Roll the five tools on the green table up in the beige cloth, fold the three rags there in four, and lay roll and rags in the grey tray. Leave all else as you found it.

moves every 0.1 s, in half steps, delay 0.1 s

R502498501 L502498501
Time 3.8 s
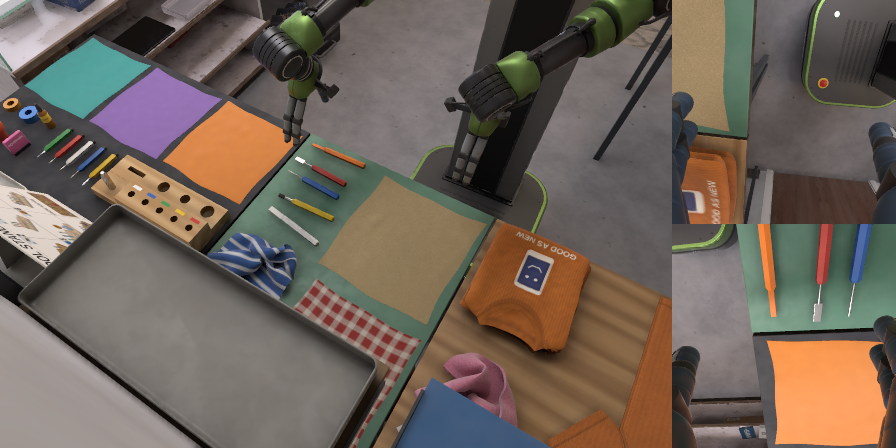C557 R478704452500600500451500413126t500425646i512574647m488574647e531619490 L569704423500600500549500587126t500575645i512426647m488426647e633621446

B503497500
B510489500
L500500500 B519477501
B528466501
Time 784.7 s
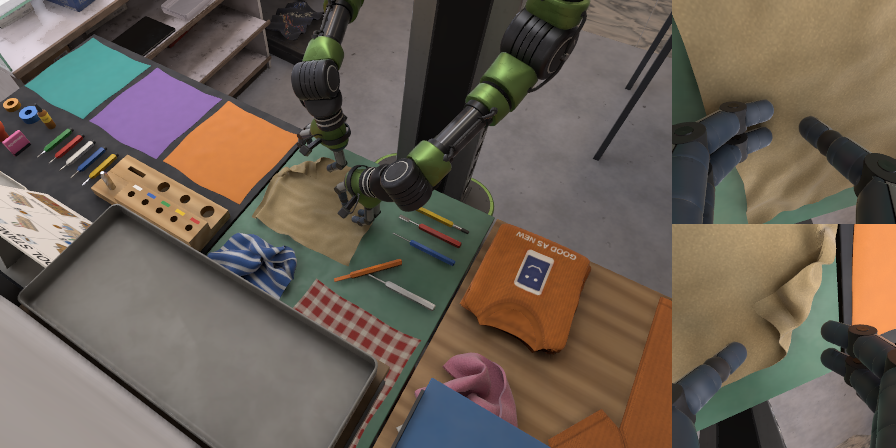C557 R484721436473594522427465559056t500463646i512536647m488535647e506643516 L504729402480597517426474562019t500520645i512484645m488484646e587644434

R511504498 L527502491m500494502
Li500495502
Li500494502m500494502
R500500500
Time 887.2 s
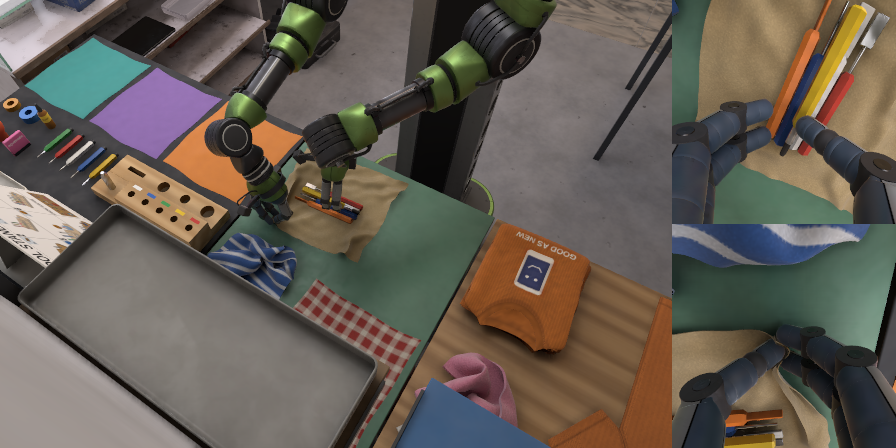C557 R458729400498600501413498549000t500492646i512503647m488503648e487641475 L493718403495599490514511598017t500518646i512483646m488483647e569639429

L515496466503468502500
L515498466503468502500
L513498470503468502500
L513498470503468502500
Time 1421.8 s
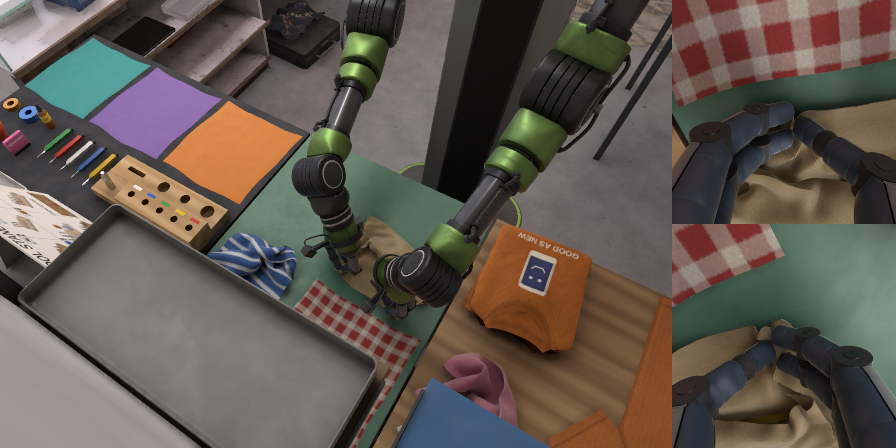C557 R497730371499600501443498582000t500485644i512499646m488500646e515648462 L522730345503600497435504576000t500515644i512498645m488501646e583632390

R505494506491496508500 L508494506495504514500
R507490508486494512500 L510488507494506518500
R506486509483494512500 L510484507493506520500t500490496
R506484509482494514500 L508482506491506521500i500507497m500507497
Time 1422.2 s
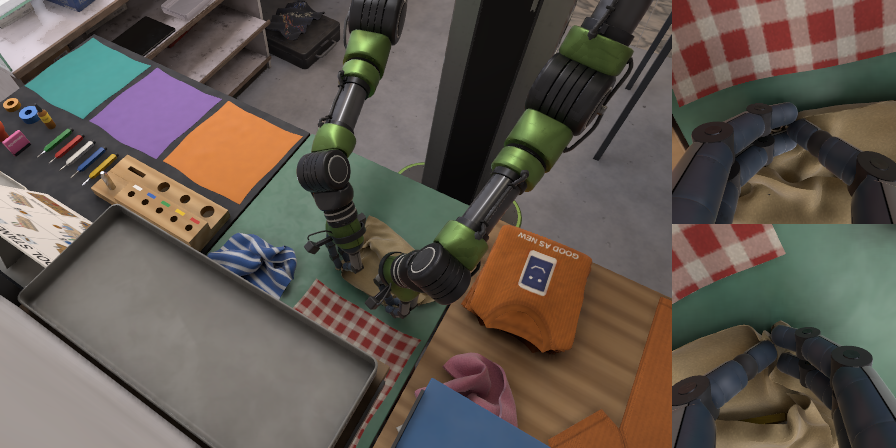C557 R497728371493600495441500581000t500486644i512500646m488500646e518649468 L523728346494600494437501578000t500511642i512501644m488504644e589638396

R507484508482494514500 L508482506491506521500
R505484506482492514500 L508484506493508522500
R505484506483492512500 L506484505494508521500t500492497
L505488504496506515500
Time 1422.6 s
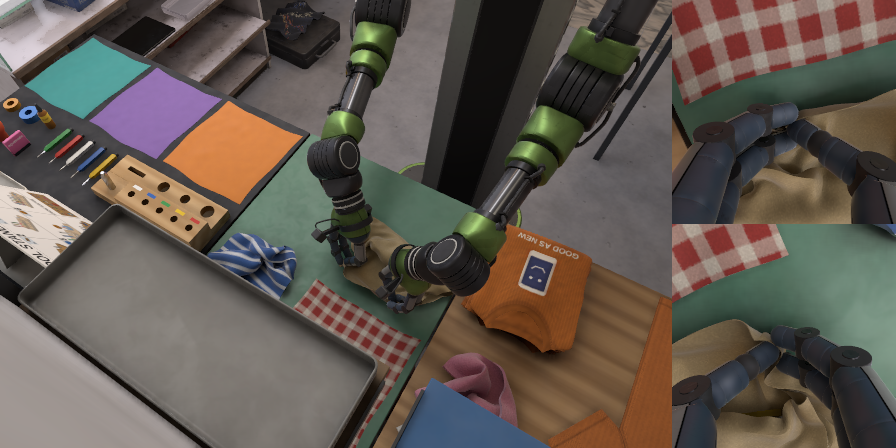C557 R498726372486598484437504578000t500488644i512499646m488500645e520651475 L524725347481598490441496580000t500511643i512501644m488504644e596642402

R502494504495498504500 L503492502497502508500i500507497
hold
hold
R502500501
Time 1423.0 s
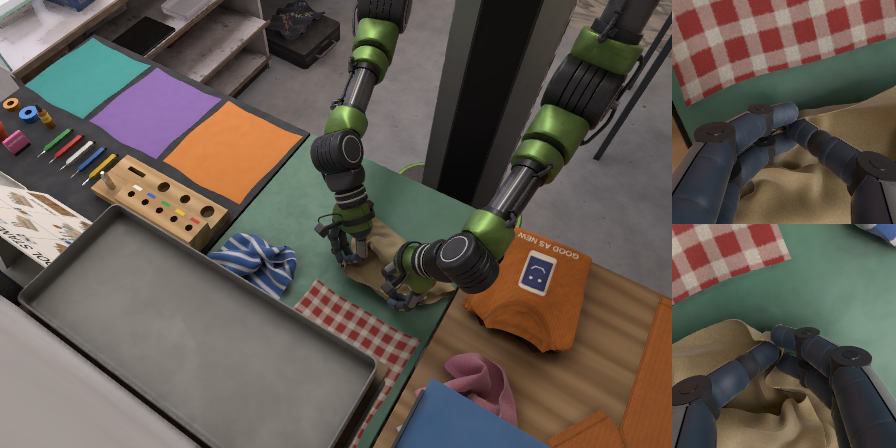C557 R498725372484597481436505577000t500488644i512499646m488500645e521651476 L524724347477597489441495581000t500511643i512502645m488504645e597643403

R502498501499500502500
R502492507492496504500 L505492504500502507500
R506482512485492506500 L511482506499504514500
R507476518480488507500 L514476508497506520500
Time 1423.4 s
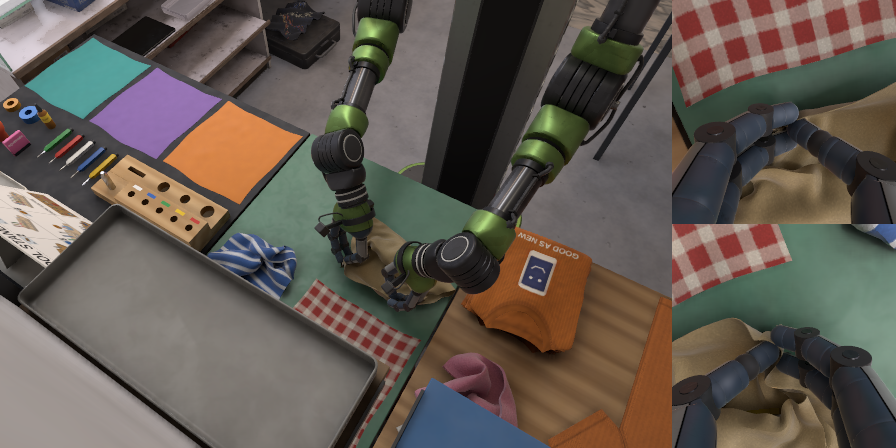C557 R498724373483596477435506576000t500488644i512499646m488500645e522651479 L524723347474596489442493581000t500511643i512502645m488504645e599644404

R507474518477486507500 L516474509497506523500
R507476518477484507500 L516478509496506525500
R507480518477484507500 L516480509496508525500
R508482516480484507500 L516482509496510522500
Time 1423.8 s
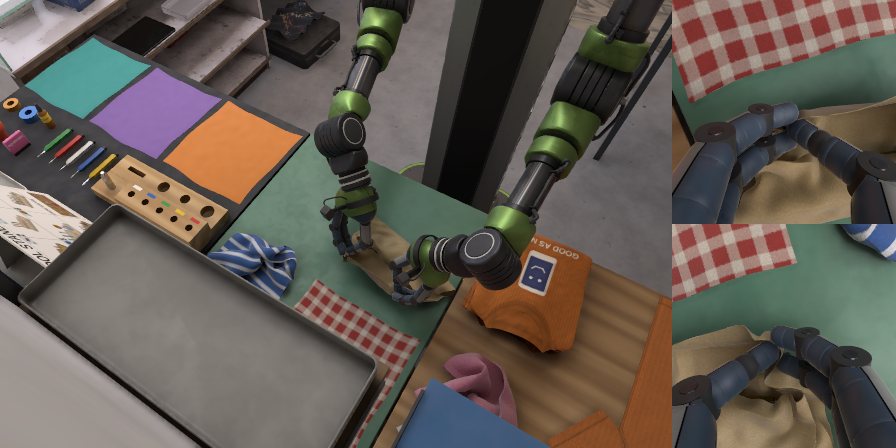C557 R500720375482591463428513568000t500488644i512499646m488500645e524651488 L526719348460591489447487584000t500511643i512502645m488504645e604647409

R508486516482482507500 L516484509495512519500
R506486515484480508500 L514486511497512518500
R508488516484478508500 L516488512495512516500
R508488516484480508500 L516488512495514516500
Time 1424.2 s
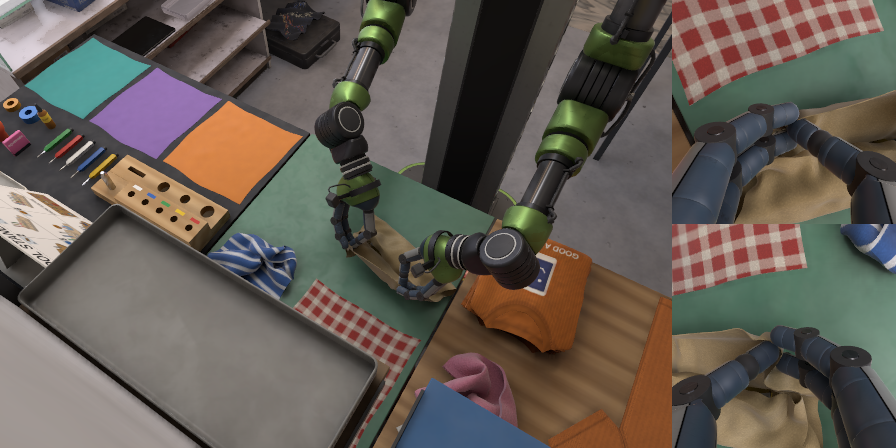C557 R501717378483586452420516558000t500488644i512499646m488500645e526651493 L529717350450586490455484588000t500511643i512502645m488504645e608648411

R508490516485480506500 L516488509495514516500
R508492516485480506500 L516490512496514515500
R508492516485478506500i500490495 L514490511496514515500
R507492518487478508500 L514490511495516514500
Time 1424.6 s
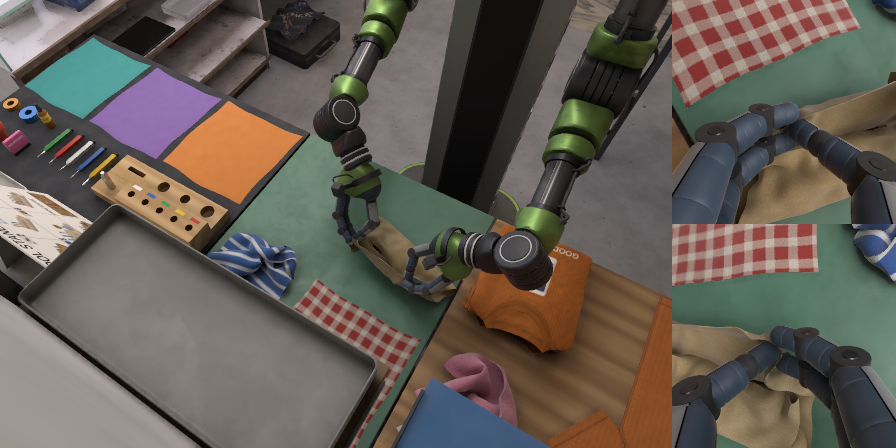C557 R502716379485581443414517547000t500488644i512499646m488500645e528651496 L531715352442581492463483591000t500511643i512502645m488504644e609648412

R507492518488476509500 L516490509492518511500
R507492518490474510500 L516492509490518510500
R508492516490474510500 L516492509490518510500
R508492516492474511500 L514492511490518510500
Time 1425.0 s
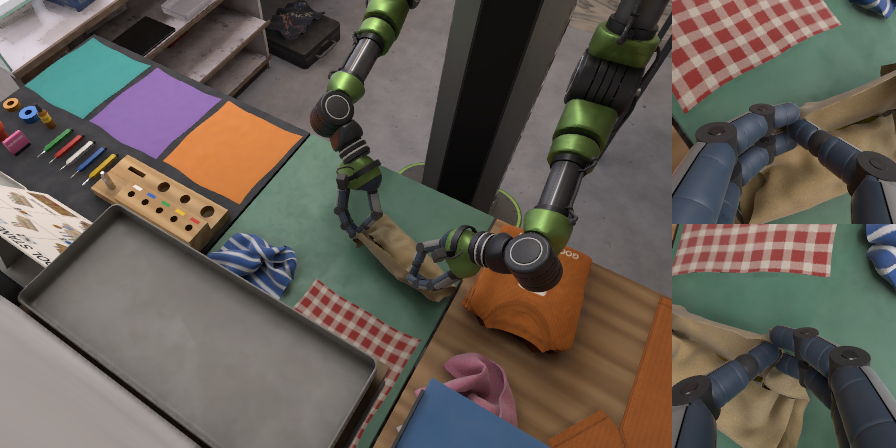C557 R503714382490576436407516533000t500487644i512498646m488500645e530650498 L533713353436576494474485595000t500511643i512502644m488505644e611649413

R508492516490474513500 L514492511490518510500t500491496
R508494516490474513500 L516492512490518510500
R508494516492476511500 L514494511490518510500
R506496512494482508500 L512494507492514507500
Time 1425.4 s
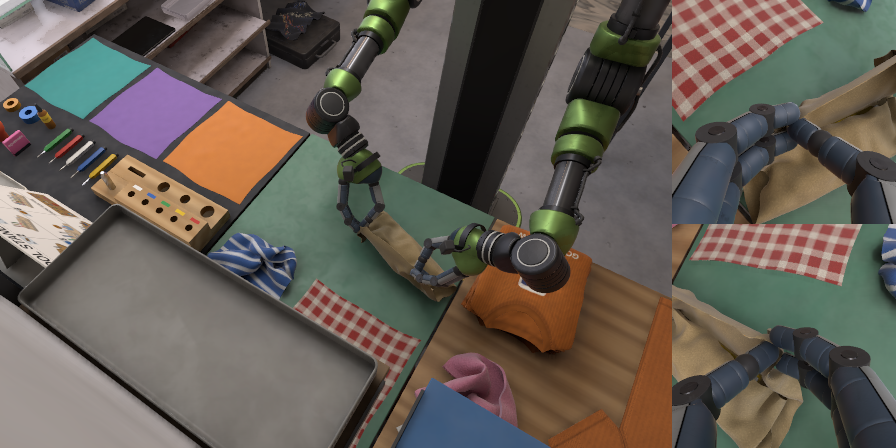C557 R505713384496571430402509515000t500487644i512498646m488500645e531650498 L535712355430571498486490599000t500511643i512503644m488505644e612649414

hold
hold
hold
hold
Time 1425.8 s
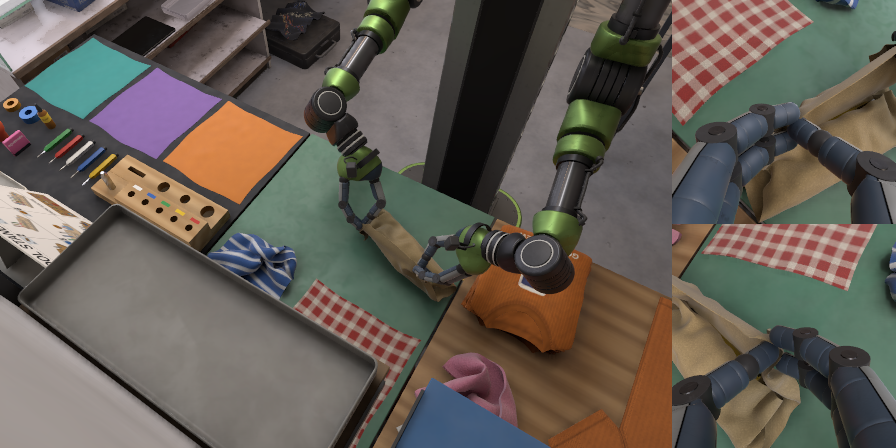C557 R506713385498570429401508511000t500487644i512498646m488500645e531650498 L536712356429570499490492599000t500511643i512503644m488505644e612649414

R499500504
hold
hold
R504498505499494504500 L503500502493506502500
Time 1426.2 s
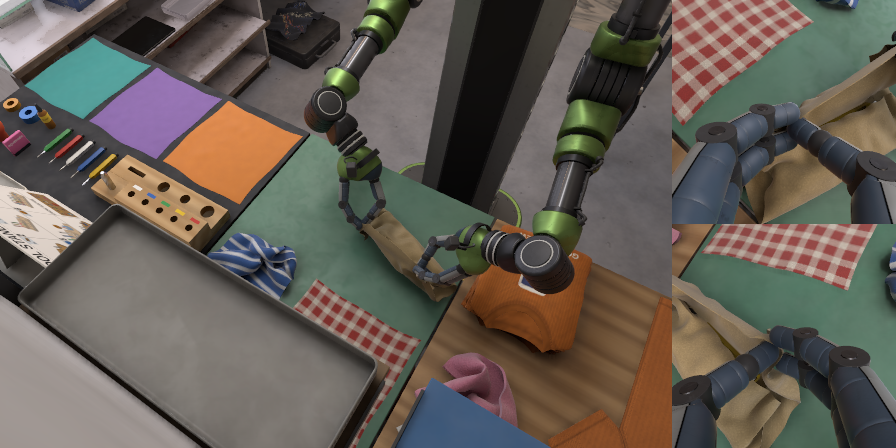C557 R506713385498570429401508511000t500487644i512498646m488500645e531650498 L536712356429570499490492599000t500511643i512503644m488505644e612649414

R508498509496484509500 L506500502489516504500
R513496512495476514500 L509500504485524506500
R515498516494474515500 L509498504485526506500
R515498516494474515500 L511500506485526506500
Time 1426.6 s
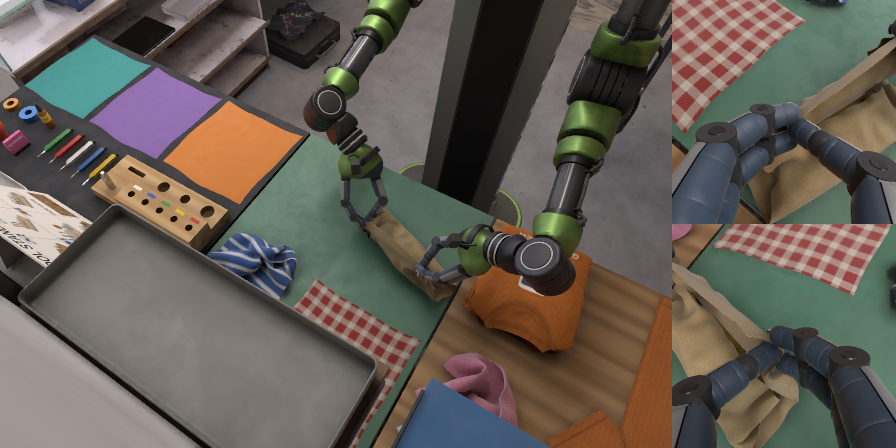C557 R507712386501568426400501499000t500488644i512498646m488500645e531650499 L537712356427568502502499600000t500511643i512503644m488505644e612649413

R515498516494474515500 L511500506485526506500
R515498514494472515500 L511500506484528508500
R515498514495472516500 L511500506484528508500
R513498512495474516500 L511500506485528506500
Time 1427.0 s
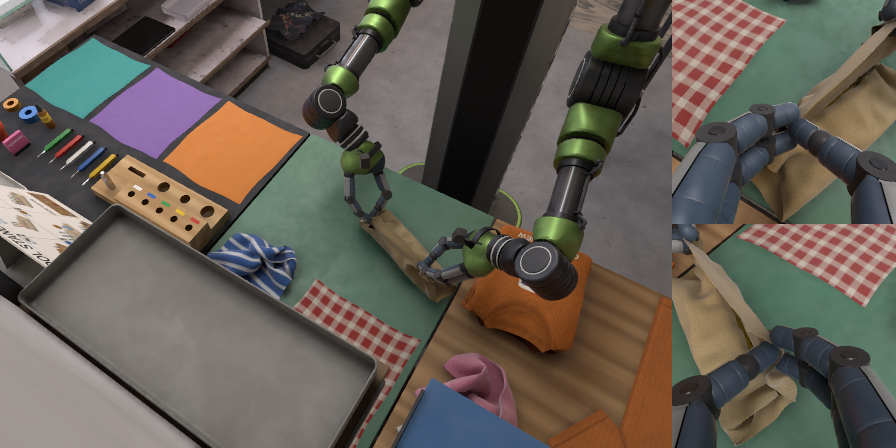C557 R510712388507565425401493485000t500488644i512498646m488500645e532650499 L538712357425565507516507599000t500511643i512503644m488505644e611648412

R513498512495476516500 L512500507485528506500
R513500512494478515500 L512502507484528505500
R514500515494478515500 L512502507484528505500
R514500515495478514500 L512502507484528505500
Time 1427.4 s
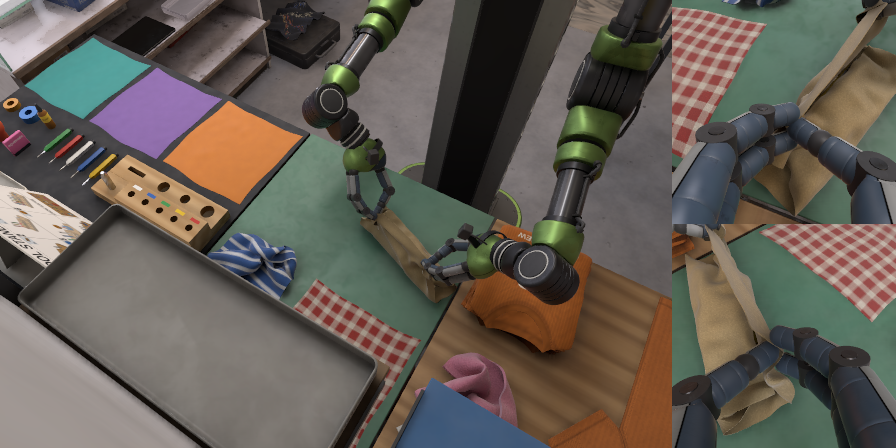C557 R513712390512563423406482470000t500488644i512498646m488500645e532650500 L540713359424563515533518593000t500511643i512503644m488505644e610648409

R512500514496478515500m500492496 L512502504485528506500
R512502514495478516500 L512502504485528506500
R512502514495478516500 L512504504486528505500
R512502514495478516500 L514504505484526505500
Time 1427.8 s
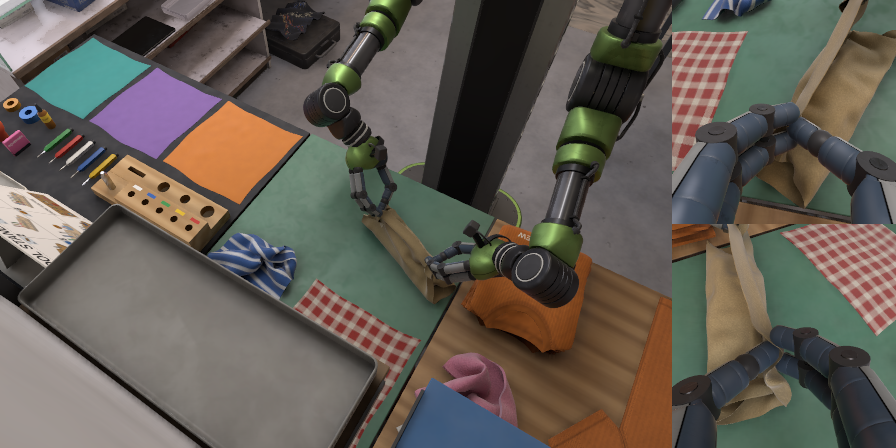C557 R515712392516562423413472459000t500488644i512499646m488500645e532650500 L542713360424562522547528584000t500511643i512502645m488505644e609647408

R512504514497478518500 L514504505481526505500
R514506515497478520500 L514504505481526505500i500507496
R512506517497478520500 L512506504481528505500
R512508517496480522500 L512506504481528505500
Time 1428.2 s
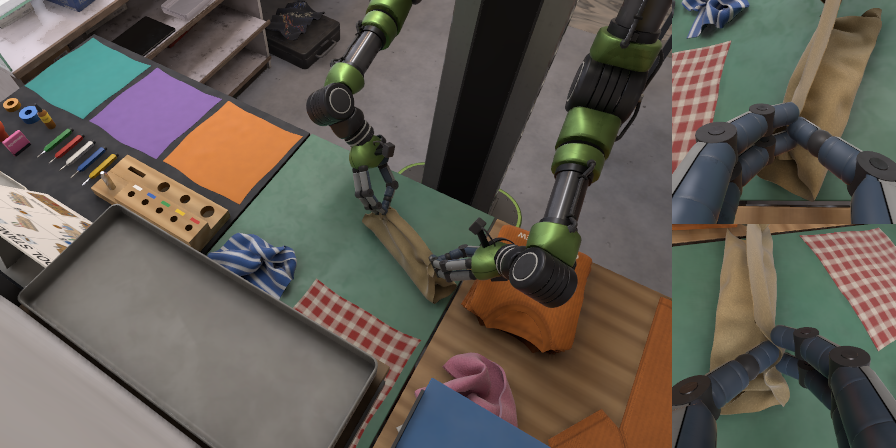C557 R517713394519562424423462449000t500488644i512499647m488499645e532650501 L544714361426562527558538572000t500511643i512502645m488505644e609647408

R511508516496480522500i500489494 L512506504478528506500
R512510514496480522500 L512506504478526506500
R509510514497478520500t500511495 L512508504478526506500
R509510514497478520500 L512508504480526507500
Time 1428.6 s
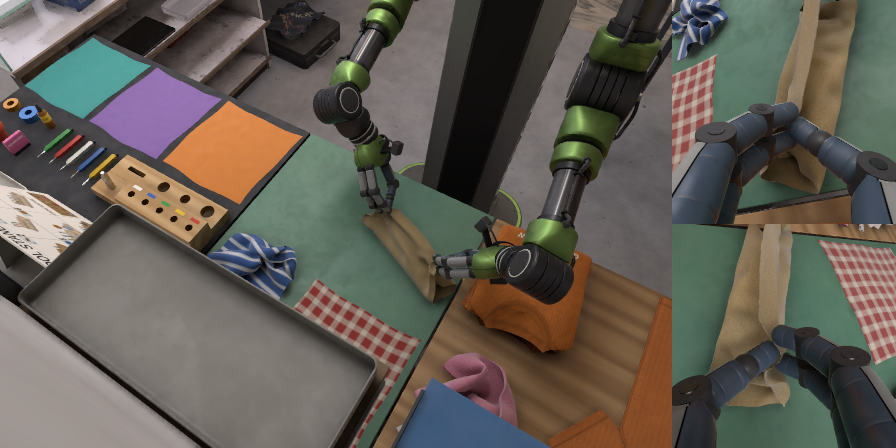C557 R520715396521562425435451442000t500487644i512500647m488499645e532649503 L546716362429562532567548556000t500511643i512502645m488505644e609648409

R509510514497478520500 L510508503480526507500
R510510513497480520500 L510508503481526505500
R510510513497480520500 L510506503479526504500
R508510513500480520500 L510508503479526504500
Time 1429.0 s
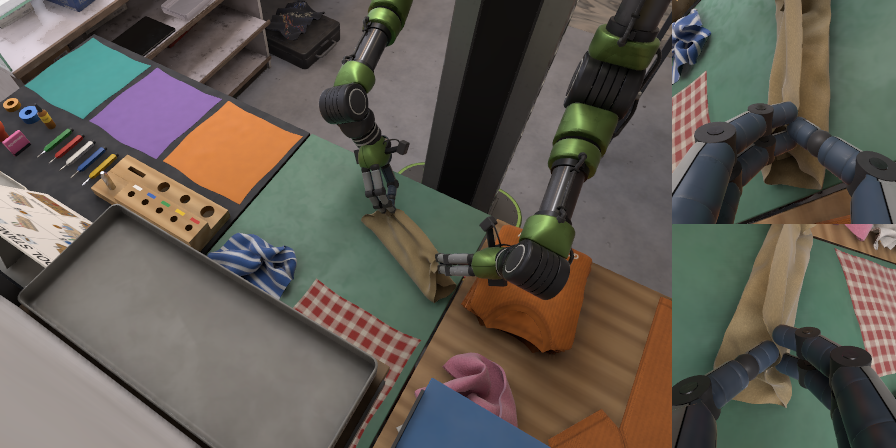C557 R522717397523563426449443436000t500487644i512501647m488499645e531649504 L547718363431563536573556539000t500511643i512501645m488504645e610648411

R508512513500480520500 L510508503478526506500
R508512513499480522500 L509508502480526507500
R508512513497480520500 L509508502480526507500
R508512513496478522500 L510506500480528507500
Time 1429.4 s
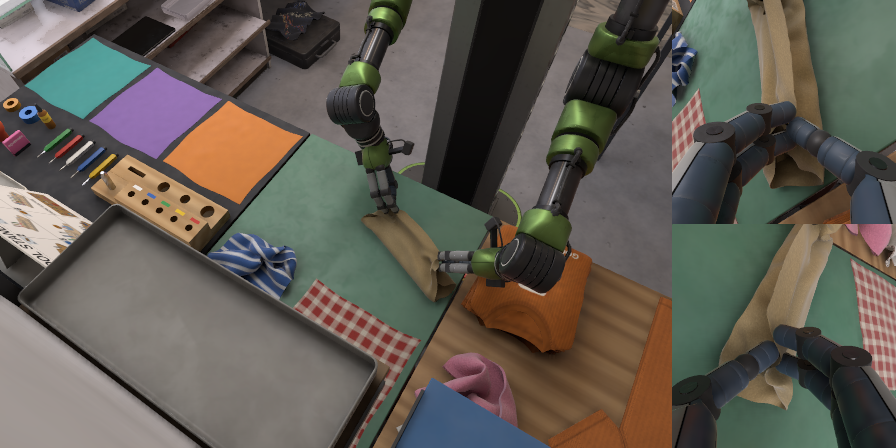C557 R523719398524565428464437431000t500487644i512501647m488499645e530649505 L548719364435565539575563521000t500510643i512500646m488504645e610648413

R506512512496474522500 L510508500478530509500m500507496
R506514512496472525500 L510508500477532510500
R505514514496472525500 L509508502477532510500
R507512508495472524500 L506508505477532510500
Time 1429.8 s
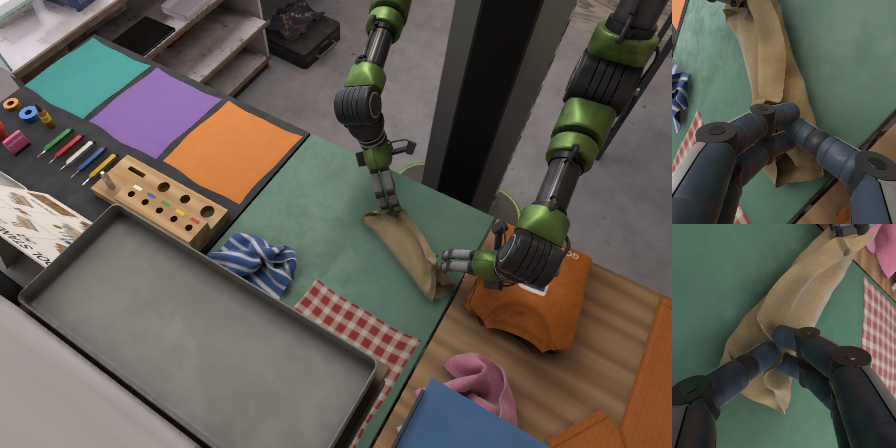C557 R524721400526567430485432429000t500488644i512500647m488500645e530649507 L550721364438566542573568499000t500510642i512503644m488504645e611649414

R505510506495474524500 L504508505479530511500
R505510504493476522500 L505506504479528511500
R505510504493478522500 L505506504480526513500
R505508504491478521500 L505504504482524514500
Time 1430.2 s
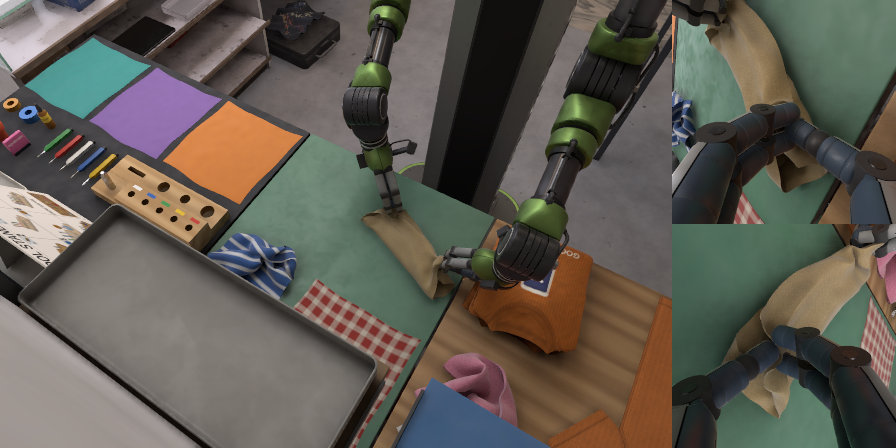C557 R525723401528568432505428431000t500488644i512500647m488499645e529649507 L551722365442568544566571477000t500510642i512503644m488504645e612650417

R505508504491480521500 L503504502482524514500
R504506505491480521500 L503504502482522514500
R503506502491480521500 L502504501482522514500
R502504504493480520500 L502504501482522514500
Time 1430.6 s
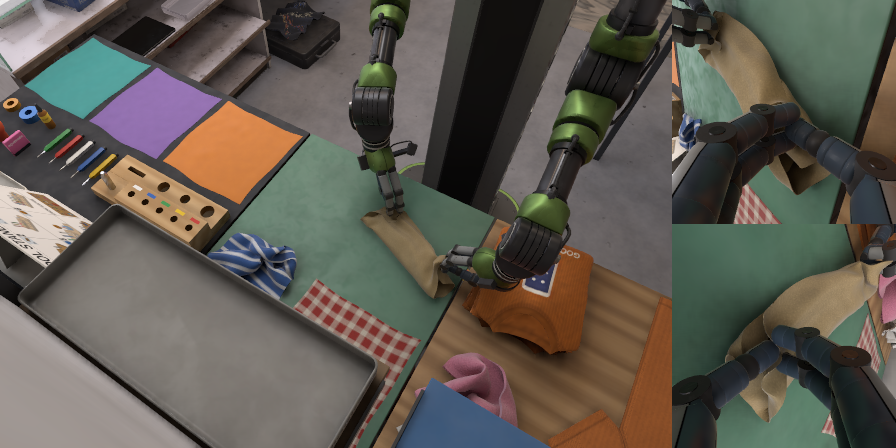C557 R526725401528568432522427436000t500488644i512500647m488499645e528648509 L551723365442568545556573461000t500510642i512503644m488504645e614650420

R502504501493480520500 L502502501483522512500
R502502501495486514500 L502500501488516509500
L500500503494508505500
hold
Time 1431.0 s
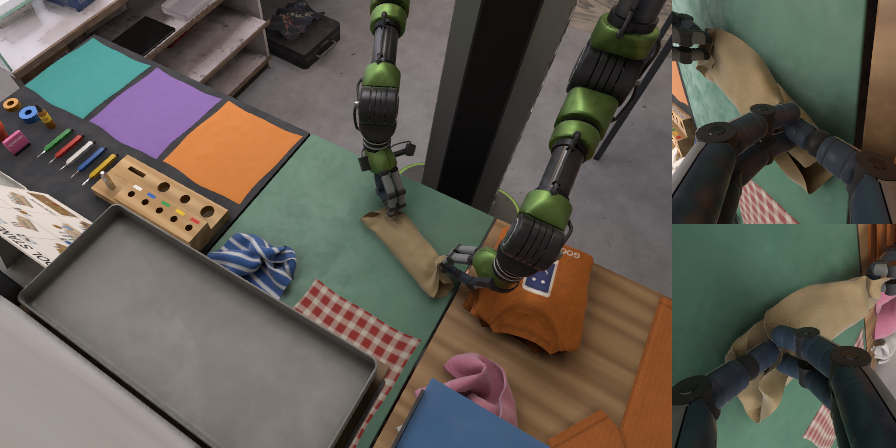C557 R526726401528568432535427441000t500488643i512500647m488499645e527648510 L551724365443568546547573450000t500510642i512503644m488504645e614650422

hold
hold
R504502505497490508500 L505502504494510505500
R507506508495480516500 L508506503487520510500
R508508509493472522500 L509510504483528512500
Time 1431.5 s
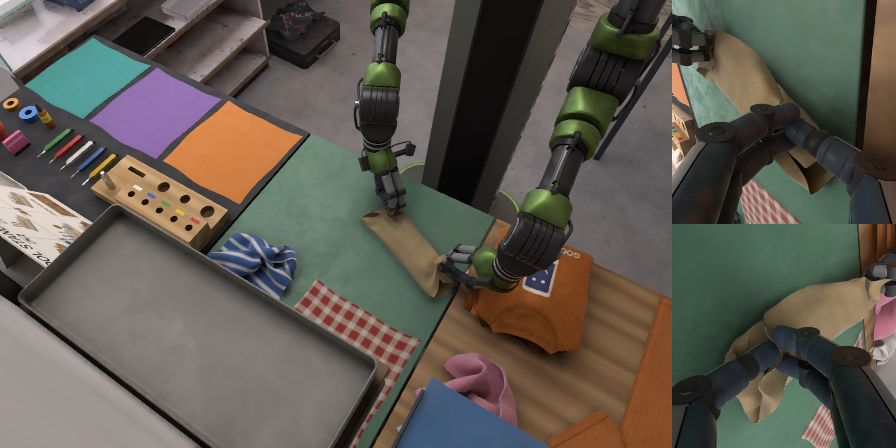C557 R526726401528568432536427442000t500488643i512500647m488499645e527648510 L551724365443568546546573449000t500510642i512503644m488504645e615650422

R507508508493472522500 L509510504480528513500
R505506506493472520500 L506510505483528512500
R502506507492474517500 L506510505485526514500t500493497
R502506504492476517500 L506512502488526513500
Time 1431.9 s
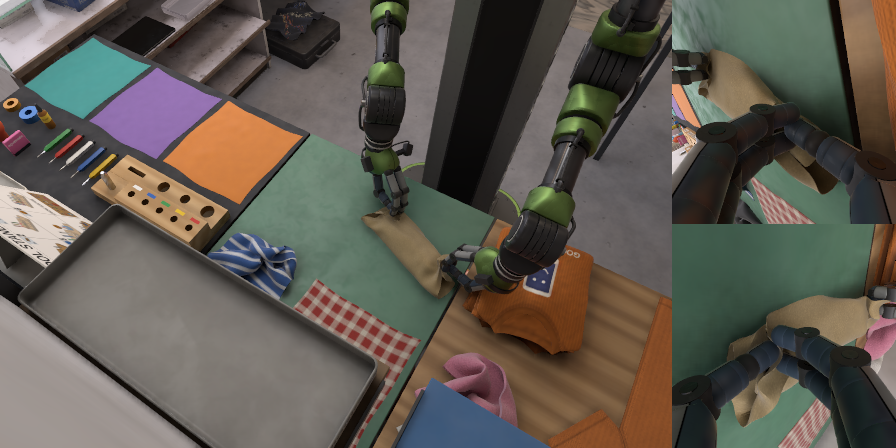C557 R527727403531569435556431454000t500488643i512499647m488499645e526648512 L553725366446570548529568433000t500509642i512503644m488504645e616651424

R502508504492476517500 L506512502489524512500
R502506501492476517500 L504514501489524512500t500493497
R502504501494478515500 L504512501489522512500
R500502500497484510500 L503508500493516510500
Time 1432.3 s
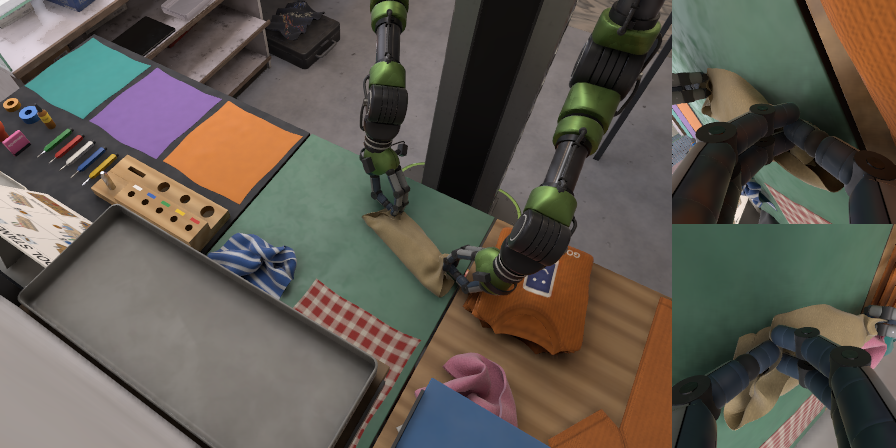C557 R527728403534569436568435466000t500488643i512499647m488499645e525647513 L553727367449570550514564424000t500509642i512503644m488504645e617651425

hold
hold
hold
hold
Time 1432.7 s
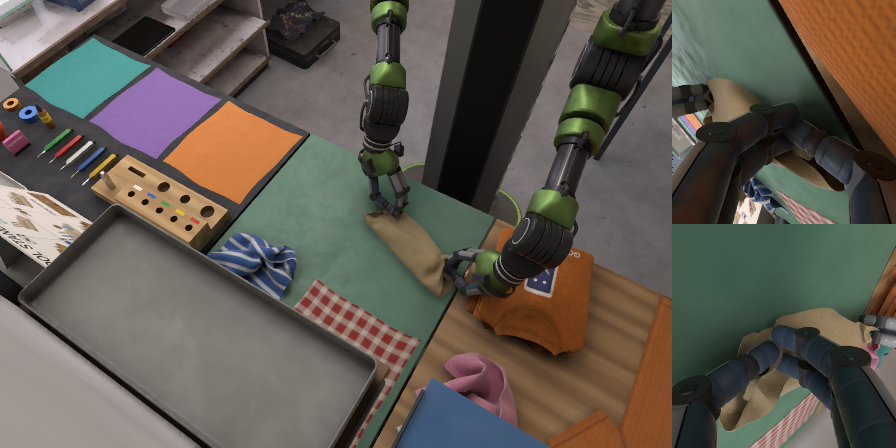C557 R527728403535570438572438470000t500488643i512500647m488499645e525647513 L553728366450570551508562422000t500509642i512503644m488504645e617651425

R502500501 Lt500497499i500504498m500504498
Lt500501501i500501500m500502499
hold
Lm500502499
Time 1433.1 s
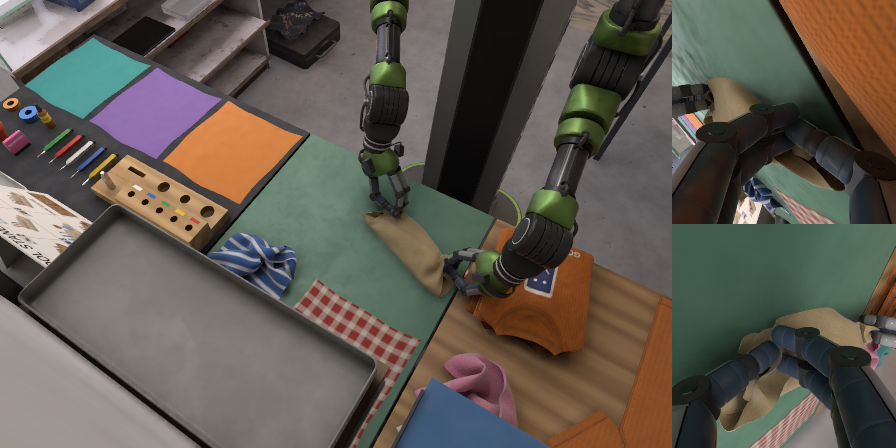C557 R527728403535570438572438470000t500488643i512500647m488499645e525647513 L553728366450570551508562422000t500510643i512502645m488503645e617651425

hold
Lt500498499
hold
hold
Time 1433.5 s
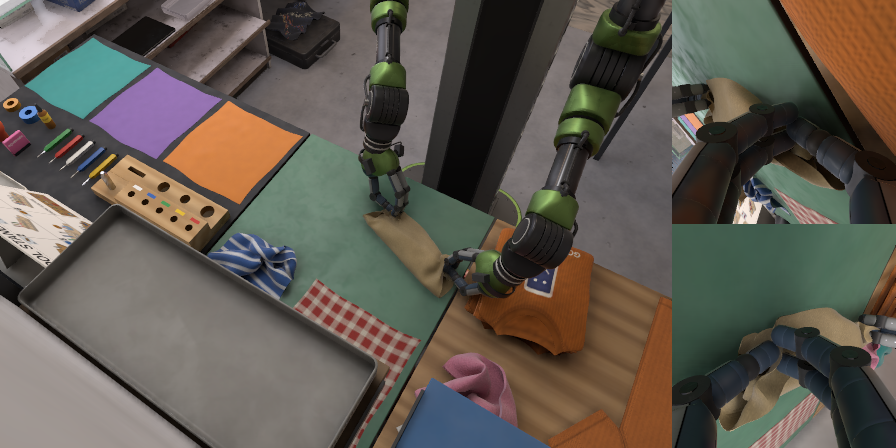C557 R527728403535570438572438470000t500488643i512500647m488499645e525647513 L553728366450570551508562422000t500510643i512502645m488503645e617651425

hold
hold
R503498500i500489494 L501498506t500499500
Rt500507497i500495496m500497497 L501496506t500501500i500498500m500498500
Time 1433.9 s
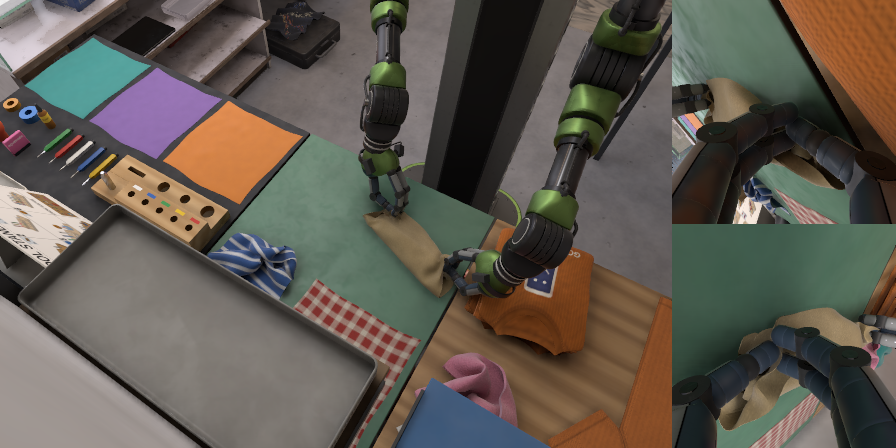C557 R527728403535570438572438470000t500488643i512500647m488499645e525647513 L553728366450570551508562422000t500510643i512502645m488503645e617651425

R506496499t500501500i500507499m500508500 L500494507t500504501i500489501m500488501
R506494499t500495502i500516500m500516501 L500494507t500507502i500482501m500481501
R508494499t500493503i500517501m500517502 L500494507t500507502m500482501
R506494499t500493502i500513501m500512502 L501494508i500489501m500488501
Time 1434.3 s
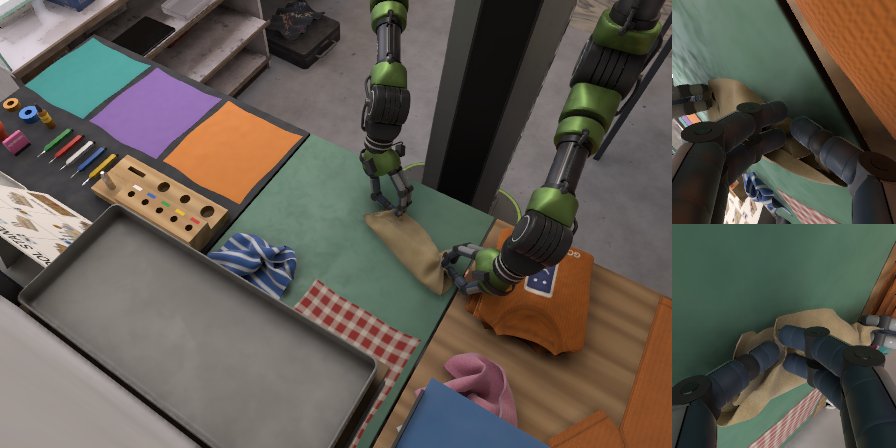C557 R528728403535570438572438470009t500485645i512511646m488512646e525647513 L553727367450570551508562422010t500516645i512488646m488489646e617651426

R506496499t500497501
Rt500498500i500502500
Rt500498500
hold
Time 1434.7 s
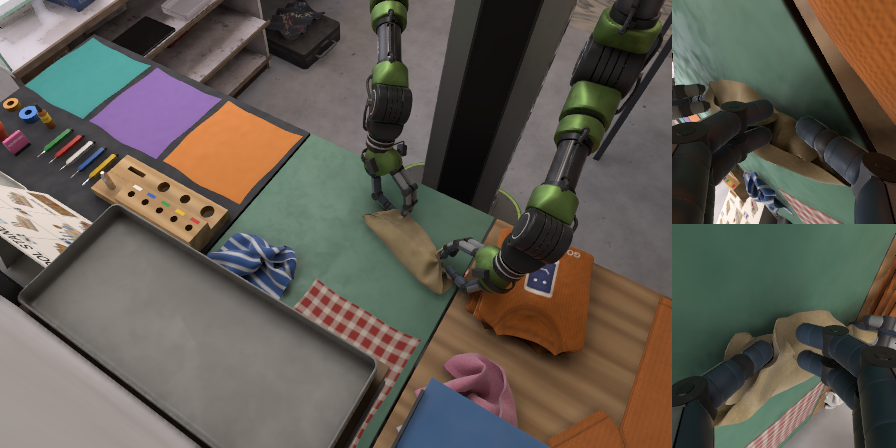C557 R529727403535570438572438470018t500482645i512517647m488517647e525647513 L553727368450570551508562422017t500518645i512483647m488483646e618651427

hold
Rt500498501
R499498504 L502498501
R496490512 L506490495
R491482518 L514480488
R490474523 L518472483
R491472521t500501500 L518470486
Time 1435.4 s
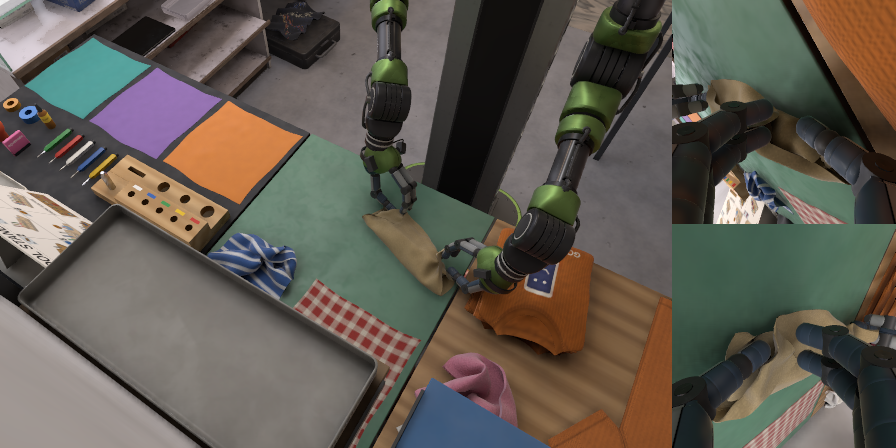C557 R528725404535570438572438470019t500481646i512517647m488517647e525646516 L555725367450570551508562422017t500518645i512483647m488483646e618651427

R493472520 L515472486
R492472517500502500500 L513472490501498498500
R490472513504510495500 L508474489505488494500
R487472508507520490500 L504474491508476489500
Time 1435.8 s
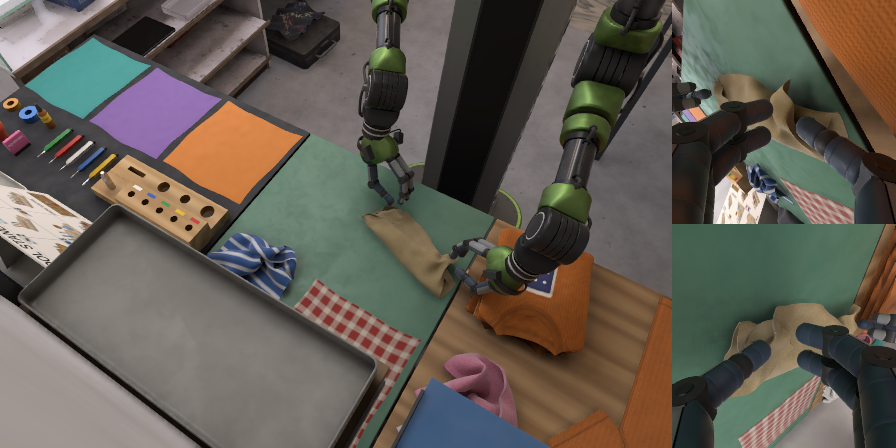C557 R526721407534570437572438469019t500482646i512517647m488517647e527645519 L557720364450570551509563423017t500518645i512483647m488483646e618651427

R486472505511526486500 L503474492511466486500
R485472504514528485500 L502474491511462486500
R484472498514528485500 L502472491512462484500
R482472497514528485500 L498472489512462484500
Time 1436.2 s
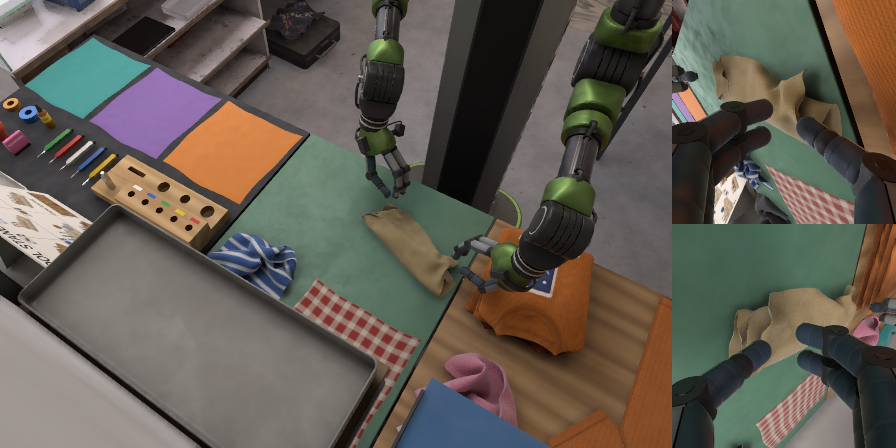C557 R524716408530572437561435455018t500482646i512517647m488517647e528645518 L558716362446571545529566430017t500518645i512483647m488483646e618651427

R480472493512528484500 L497472488512462484500
R479472491514530485500 L496474489512462484500
R477472487514530485500 L496474489512462484500
R476474485512528487500 L496476489512464484500
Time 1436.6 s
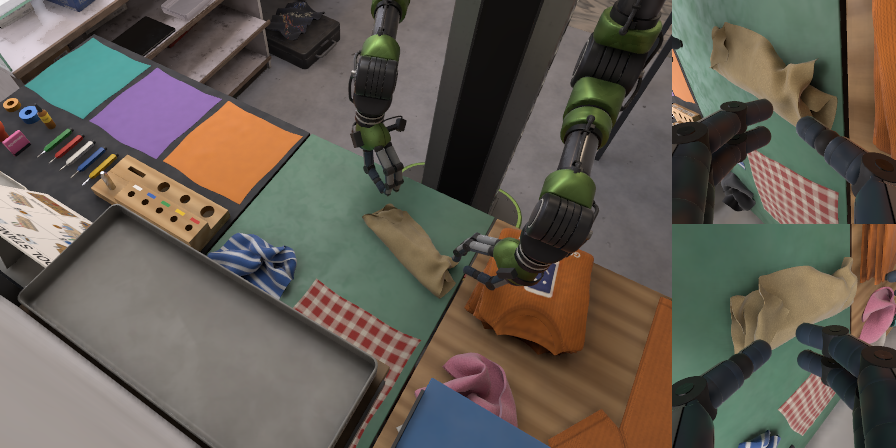C557 R520711407526574438546434440018t500482646i512517647m488517647e529647514 L557711360443574537550566444017t500518645i512483647m488483646e617651426

R484482488507518490500 L496484492508476489500
hold
R500496500501502498500
hold
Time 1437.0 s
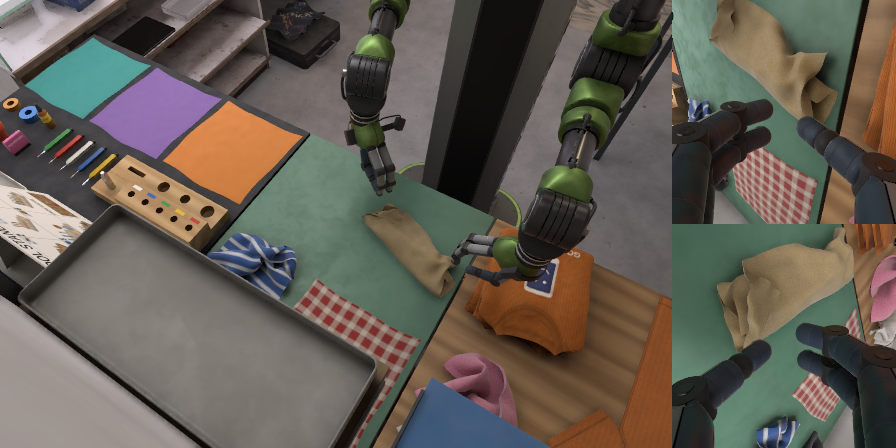C557 R517709405524575439536435433018t500482646i512517647m488517647e530648511 L556709358443575533561565455017t500518645i512483647m488483646e616651425

L502498501500500500500
R499500502500502500500t500496500i500503500m500504500 L500498500500498500500t500504500i500495500m500495500
R495498496501508496500t500493500i500507500m500507500 L498496499504488498500t500507500i500493500m500493500
R489496492504516491500 L496494495508476496500
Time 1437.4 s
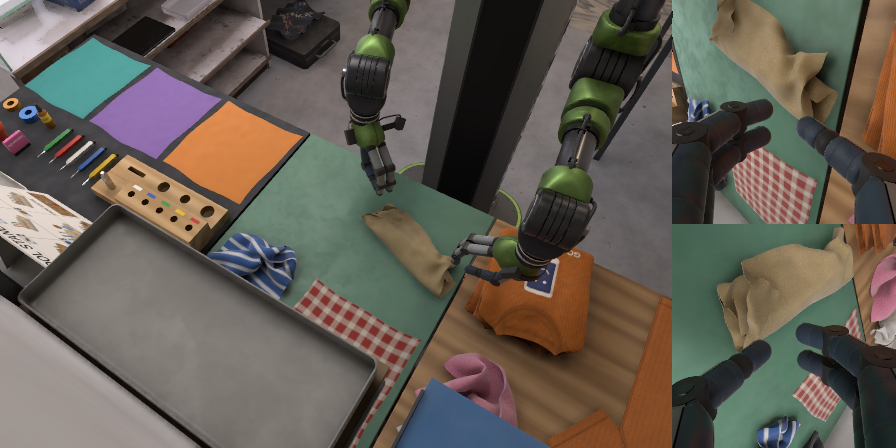C557 R517708405523576439535435433021t500480646i512518647m488519647e530648511 L556709358443575533561565456021t500520645i512481647m488481646e616651425

R486492489505520486500 L495492494512466497500i500496500
R482492487505522486500 L494492491512464497500
R485492486504524485500 L493492492512464497500
R485492486505524486500 L493492492512464497500
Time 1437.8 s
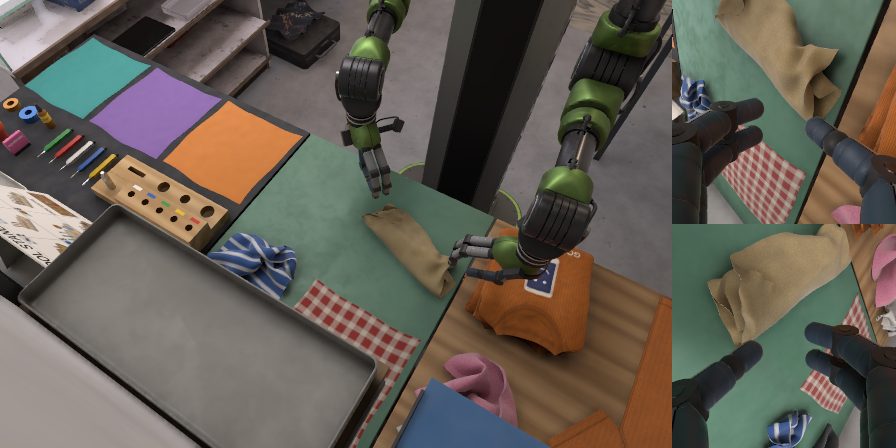C557 R515708403522576438524435428032t500475646i512524647m488524647e530649508 L555708357439575527569566470031t500525645i512476647m488477646e616651424

R485492486505524486500 L493492492512464497500
R484492485505522486500 L493494492514464498500
R484494485504524485500 L492494491514464498500
R485494484504524485500 L492494491515464496500
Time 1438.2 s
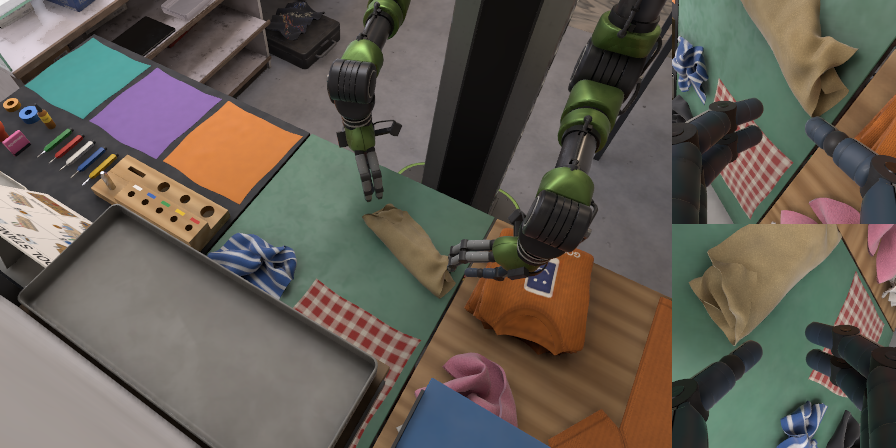C557 R512706400519576438506436424032t500475646i512524647m488524647e530650502 L554706355435574518574567494031t500525645i512476647m488476646e615651423

R485496484505524486500 L492494491514464495500
R485496484505522486500 L492496491514464495500
R486496482505522486500 L492496491512464497500
R485498484505524486500 L490498490512464497500
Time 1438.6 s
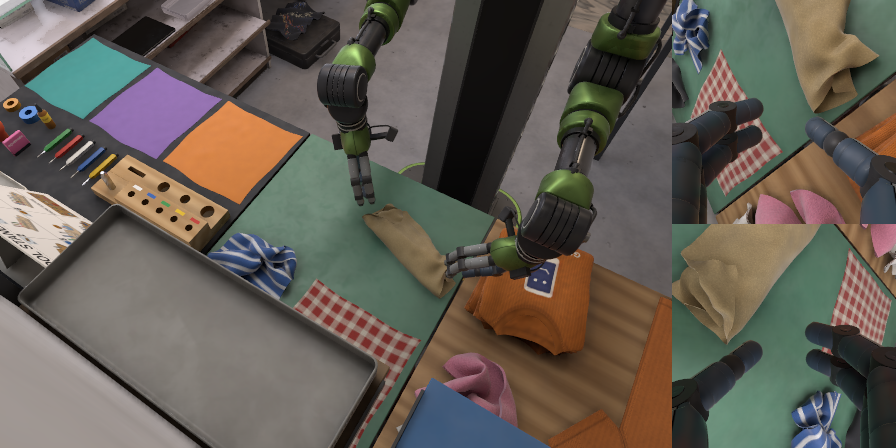C557 R509706397517576437489438422032t500475646i512524647m488524647e529650498 L552706353434575510575564516031t500525645i512476647m488476646e615650421

R486498482505526486500 L490498490514464498500
R486498482506528485500 L489498492516464499500
R487498480506528485500 L489498492516464499500
R486498479508530483500 L489498492517464498500
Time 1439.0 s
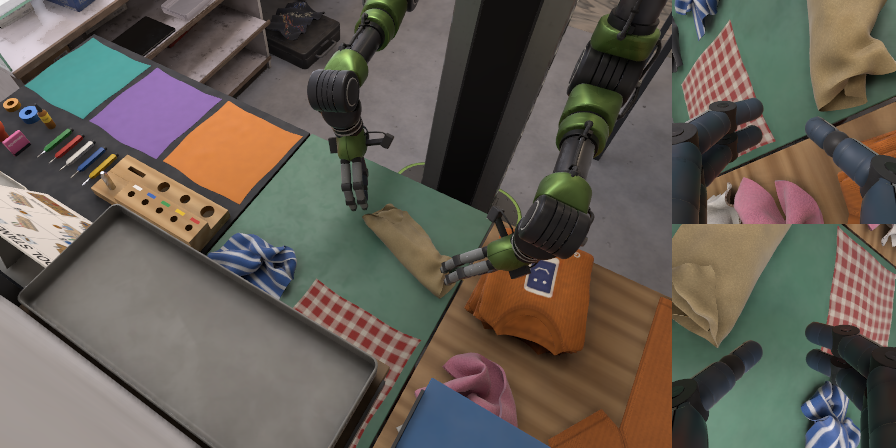C557 R506706393514577438472443423032t500475646i512524647m488524647e527651494 L550706351434575502570561537031t500525645i512476647m488476646e614650420

R486498479508530483500 L488498489517464498500
R486498479508530483500 L488498489517464500500
R486498479508530483500 L487498490517466500500
R486498479509530484500 L487498490517466500500
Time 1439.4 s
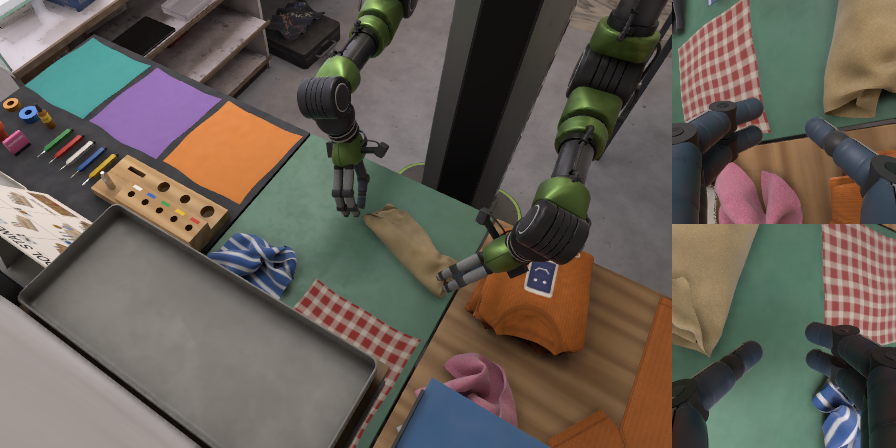C557 R504706389510579439453450427032t500475646i512524647m488524647e525651489 L548706348435575495560556558031t500525645i512476647m488476646e613650418

R486498479509530484500 L486498489516464499500
R486498479508530483500 L486498489516464499500
R487498478508530483500 L487500490516464499500
R487498478508530483500 L487498490518464499500
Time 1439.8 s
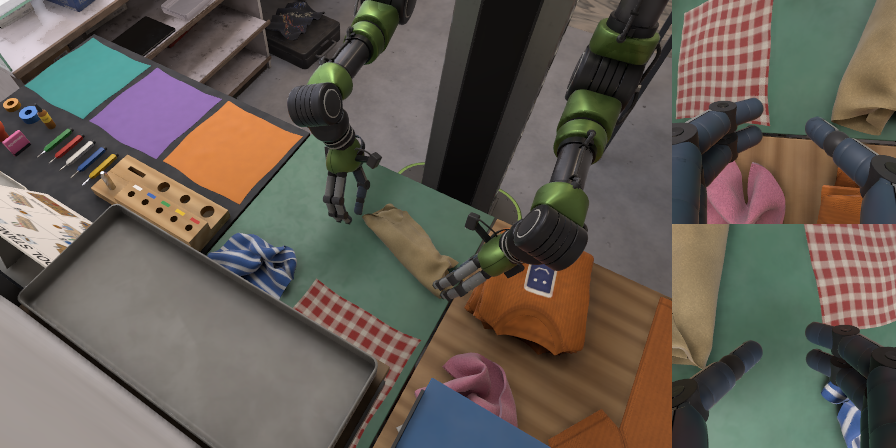C557 R501705386507581442436459435032t500475646i512524647m488524647e523651484 L545706346437577489546549574031t500525645i512476647m488476646e612649416

R487498478508528483500 L487498490518464499500
R489500479508528483500 L486498489516464499500
R489498479508530486500 L486498489517466498500
R490498480510528487500 L487498490515468496500
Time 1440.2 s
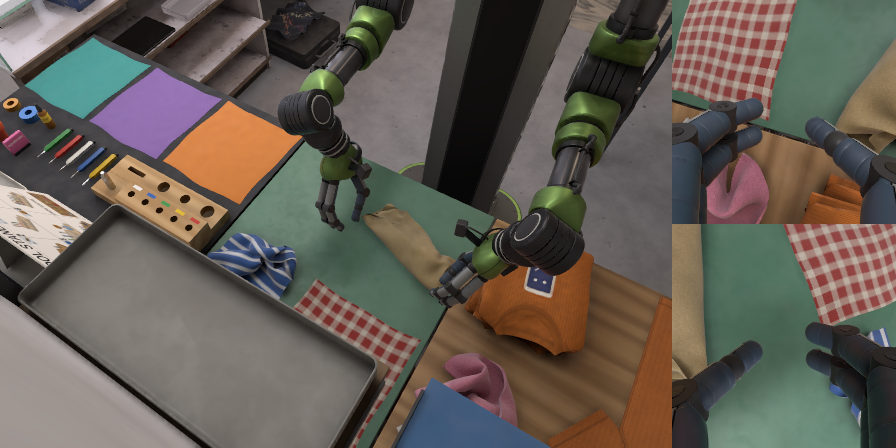C557 R498706381505583445422469446032t500475646i512524647m488524647e520651479 L543706344440579484529540587031t500525645i512476647m488476646e611649414

R494498488508520493500 L492498494512478497500
hold
hold
L500498503
